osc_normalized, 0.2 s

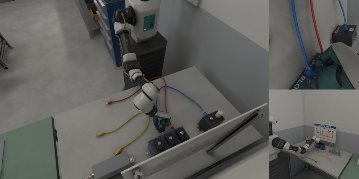R 696 -254 915, 61 -15 -77, -4 97 -23, 4, tips 14 33 124, 16 58 126, 7 45 63, -10 43 56, -22 41 51. Base. Camera 930 -506 1700, -55 24 -80, 44 90 -3

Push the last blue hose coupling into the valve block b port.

[0.000, 0.000, 0.000, 0.000, 0.000, 0.000, 1.00, 0.000, 0.000, 0.000, 0.000, 0.000, 0.000, 0.000, 0.000, 0.000, 0.000, 0.000, 0.000, 0.000, 0.000, 0.000, 0.000, 0.000, 0.000]
